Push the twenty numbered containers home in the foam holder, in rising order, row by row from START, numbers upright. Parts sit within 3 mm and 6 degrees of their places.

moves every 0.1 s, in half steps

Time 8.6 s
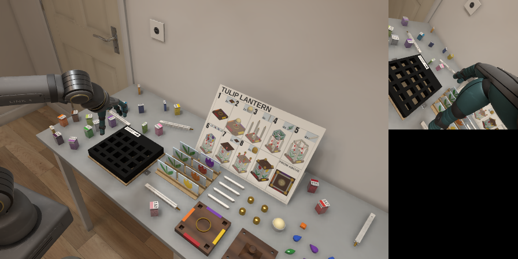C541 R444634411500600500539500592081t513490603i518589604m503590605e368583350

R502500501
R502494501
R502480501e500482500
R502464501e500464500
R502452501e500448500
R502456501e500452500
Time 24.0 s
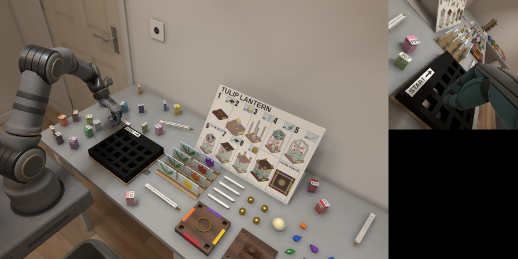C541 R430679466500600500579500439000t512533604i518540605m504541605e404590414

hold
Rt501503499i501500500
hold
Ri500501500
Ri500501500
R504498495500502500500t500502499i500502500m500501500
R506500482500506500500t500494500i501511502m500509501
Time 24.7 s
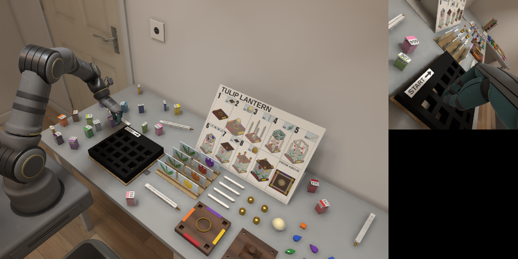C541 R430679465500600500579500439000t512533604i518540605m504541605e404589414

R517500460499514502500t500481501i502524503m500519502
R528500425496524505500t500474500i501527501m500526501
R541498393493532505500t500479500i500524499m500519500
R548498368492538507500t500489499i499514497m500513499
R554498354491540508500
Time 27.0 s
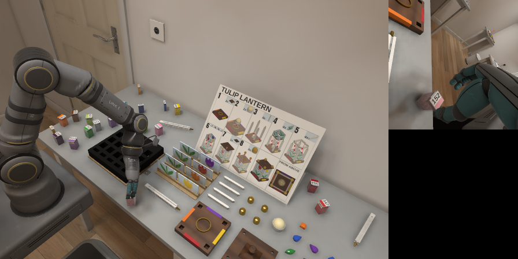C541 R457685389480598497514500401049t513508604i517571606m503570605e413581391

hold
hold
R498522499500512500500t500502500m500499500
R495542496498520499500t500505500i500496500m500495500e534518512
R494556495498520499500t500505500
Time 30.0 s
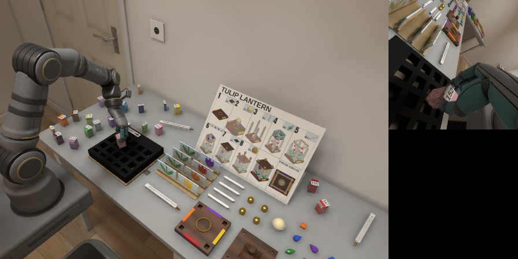C541 R438675442483598488559500419022t513520604i518555605m503555605e408584404

R451506650502454501500
R454512639502456501500
R465522605502462501500
R478528567501472498500
R492522532
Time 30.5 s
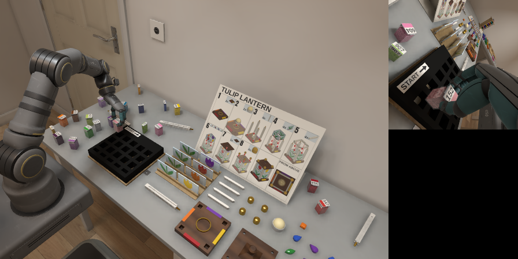C541 R430679465487598483578500438022t513520604i518555605m503555605e407594418

R499512512503492500500
hold
hold
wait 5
R502498497
hold
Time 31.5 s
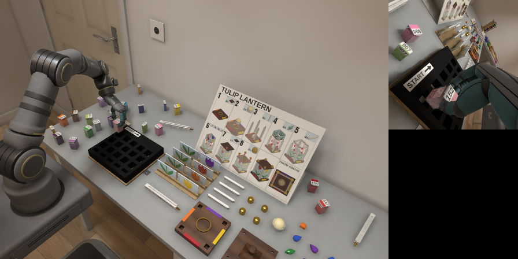C541 R430680466487598484579500439022t513520604i518555605m503555605e407595419

hold
hold
hold
R502514497499500502500
R504526495499498502500
R504530495
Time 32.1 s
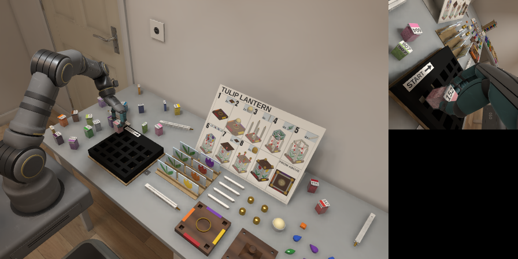C541 R430681466487598484580500439022t513520604i518555605m503555605e407595419

R502526497
R501520498
R501520498
R501528498
R501534498
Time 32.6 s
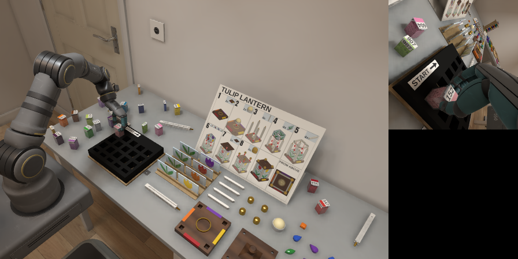C541 R430686465487598484580501440022t513520604i518555605m503555605e408597421

R501530498
hold
hold
hold
hold
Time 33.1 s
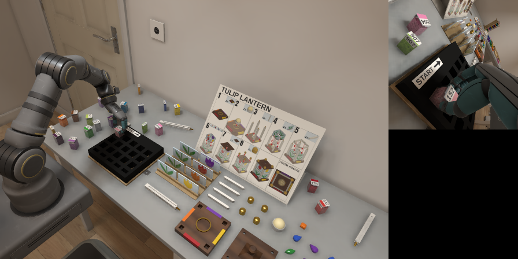C541 R430689465487598484580501440022t513520604i518555605m503555605e408598422

hold
R501502498t502512497i499493498m500496499
R501498498t499500500i500499500m500499500
R501492498501500498500t500499500i500501500m500501500
R500486500505500497500t500499500i500502500m500502500
R496472502513500490500t500499500i500502500m500503500
R489460504520500485500t500498500i500503500m500503500
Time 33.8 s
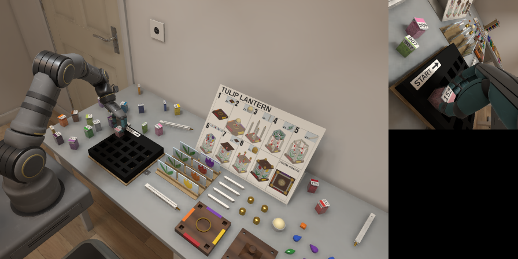C541 R430687466490599488580500440028t512518605i518558606m503558606e407597421

R477464513522500482500t500493500i500509500m500508500
R467478522522500482500t500495500i500510500
R472496519516500487500i500506500
R484510513
R495522503504500498500i500499500
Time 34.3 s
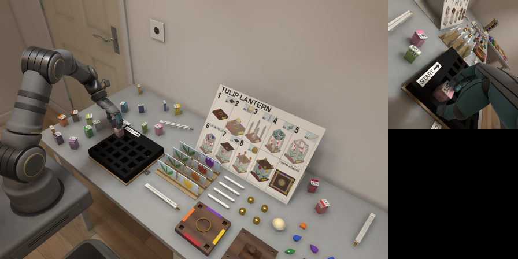C541 R426684469500600499580499440041t512513605i518567606m503565606e402593418

R500534500
R501542498e510518516
R501550498
R500544500t500501500m501501500
hold
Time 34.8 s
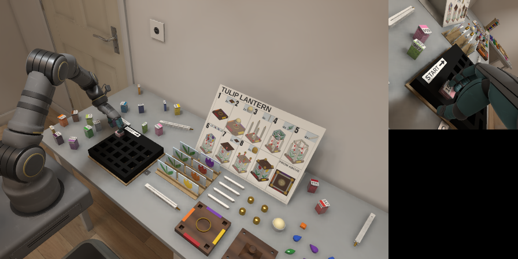C541 R426690469501600500580499440040t512513605i518566605m503565605e403595421

Rm501502501
Rm500502501
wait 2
R501502498t500495500i500505500m500508501
R496484499i500506500m500509501
R472460493i500506500m500509501
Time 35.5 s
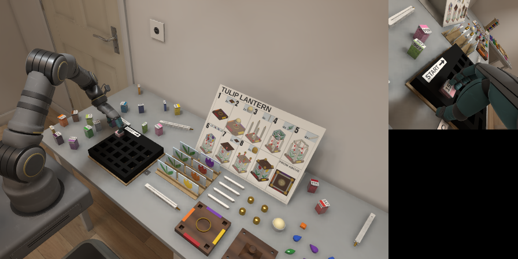C541 R425689469501600500580499440049t512509605i518570605m503572605e403595421

R440440489i500503500
R400444482i500499500m500499500
R371464480500502500500m500497500
R355484477
R348494477499504502500
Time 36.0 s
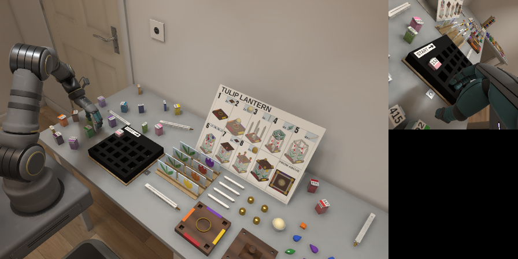C541 R403681466501600500579500439050t512508605i518570605m504571606e396590417

R349498475499504502500
R349500475e458512515
R355504477500504500500
R365508478
R397514482
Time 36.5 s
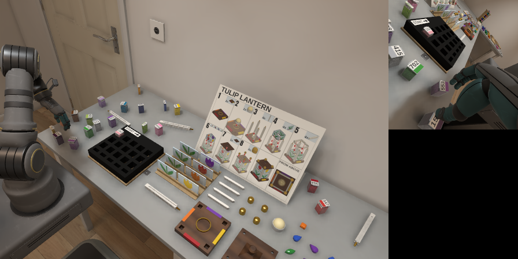C541 R372682461501600500578499437050t512508605i518570605m504571606e386592420

R432520487499502502500
R467516494
hold
hold
hold
hold
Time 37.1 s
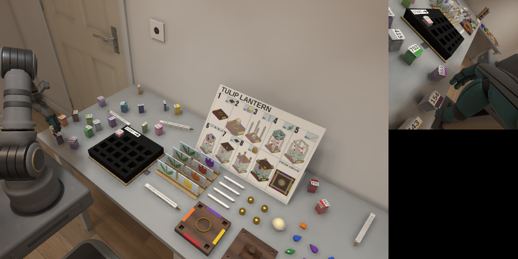C541 R366684460500600500577500437050t512508605i518570605m504571606e383595422

R504522498502500501500t500505500i500495500m500495500e487502500
R505542497e479508504
R505556497502498501500i500495500m500495500e477516510
R504552498t500504500i500495500m500494500e479518511
R503540500t500504500i500495500m500494500e481514508
